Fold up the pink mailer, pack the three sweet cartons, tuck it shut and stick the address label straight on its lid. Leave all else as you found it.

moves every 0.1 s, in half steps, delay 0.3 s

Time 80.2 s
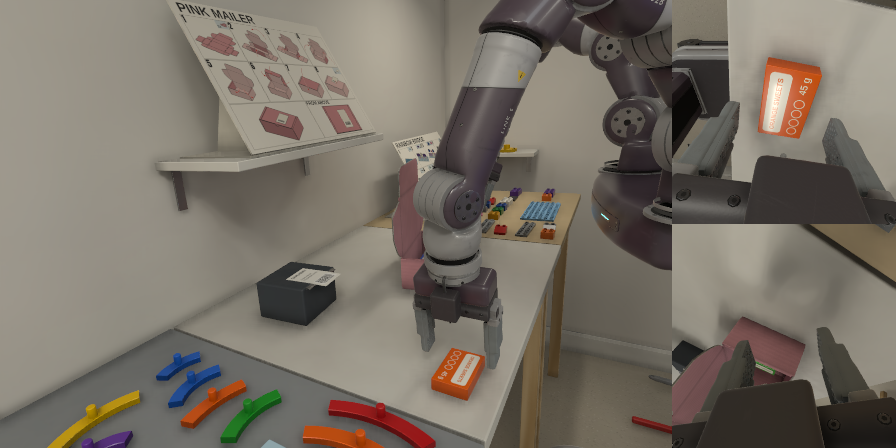C516 R588569523456583465589544491060e636462512 L539585377510598514418500557080e568470375

R491462460
R495478479
hold
hold
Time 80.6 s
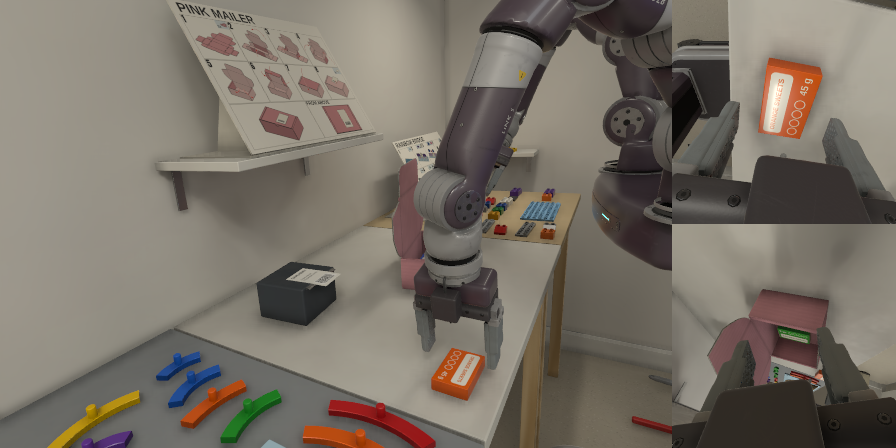C516 R588556513446576465583542464060e642453501 L539585377510598514418500557080e568470375

hold
L502524499
L502546499
L500542500
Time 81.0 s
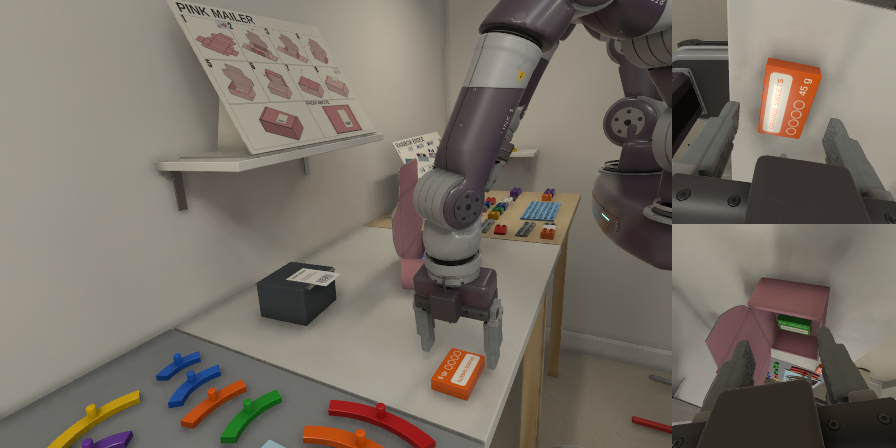C516 R587554512446576464583542464060e642452501 L539585377510598514418500557080e568470375

L501524502
L503508500
hold
hold
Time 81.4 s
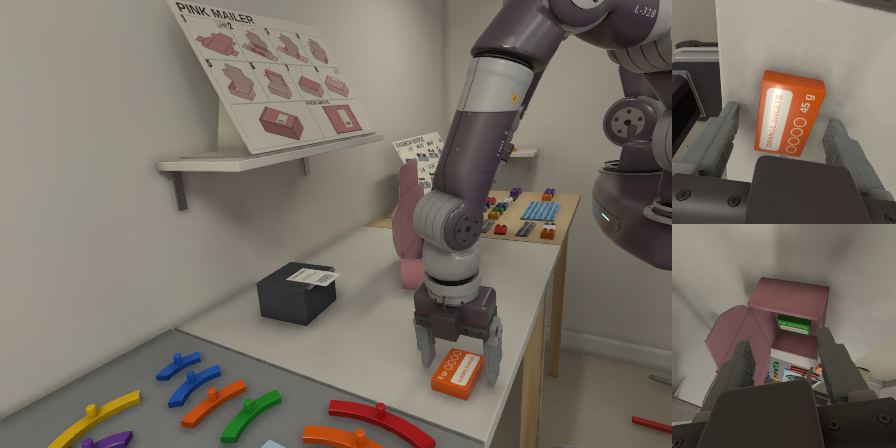C516 R587554512446576464584542464060e642452501 L538592377510598515418500557080e565475374

L500498500500502500486
L500500500
L503500500500500500500
L503498500
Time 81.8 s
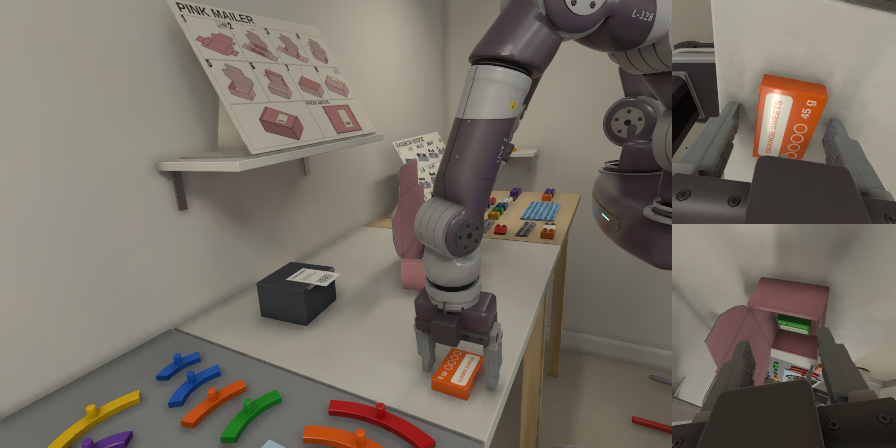C516 R587554512446576464584542464060e642452501 L539593377510598514418500557080e564476374

hold
L502498499500500500481
hold
hold
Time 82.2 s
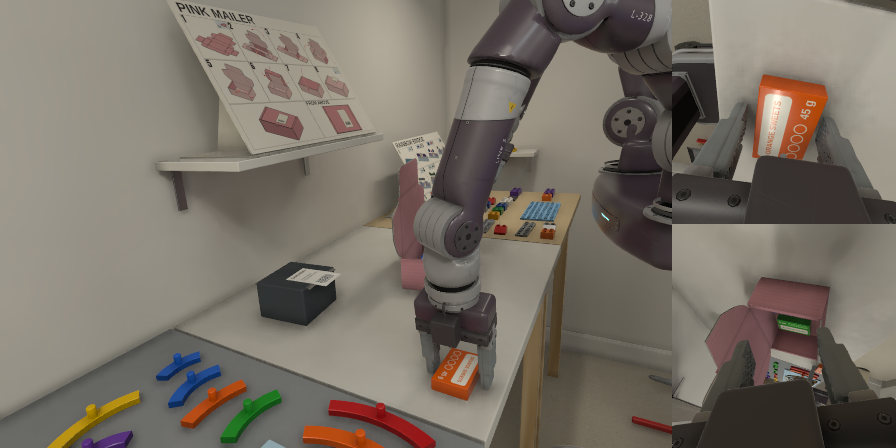C516 R587554512446576464584542464060e642452501 L538593377510598514418500557066e564476374

L500492500
L500482500500500500497
L503462500
L503446500
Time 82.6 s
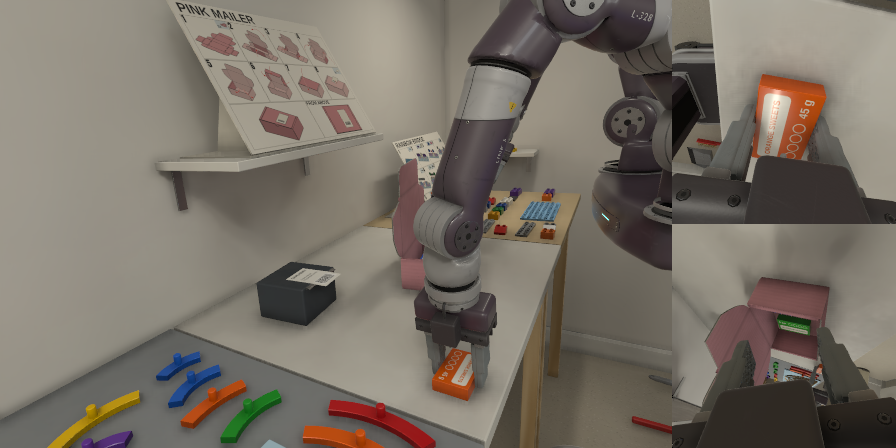C516 R587554512446576464584542464060e642452501 L538593377510598514418500557049e564476374

L503460500
hold
R500500500500502500500
hold
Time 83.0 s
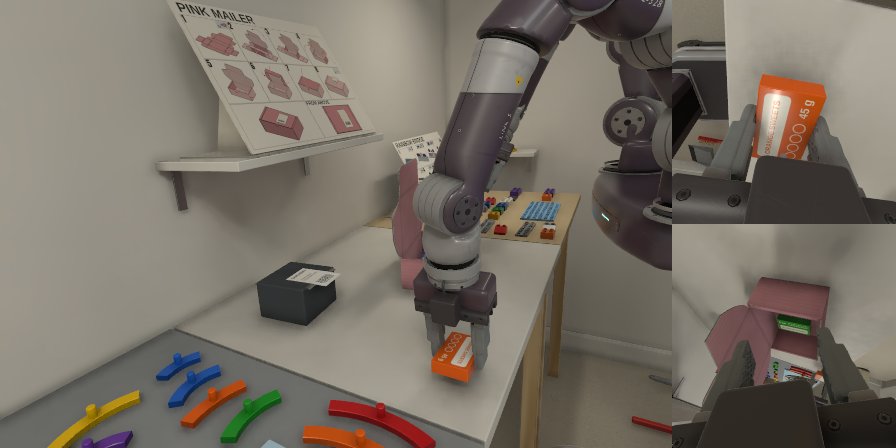C516 R587554512446576464584542464060e642452501 L538585377510599514418500557049e568471375

L502498499
R504498499 L502492503
L505466521500498500500
L512442543500494500500
